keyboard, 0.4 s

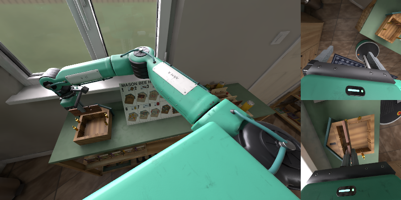R -378 458 340, 6 100 1, 21 0 -98, 5. L -651 214 64, 0 100 0, 88 0 48, 110. Base. Head -28 48. Camera 656, 0 74 67, 100 0 0

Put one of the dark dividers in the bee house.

R> a3 f9 s1 x5
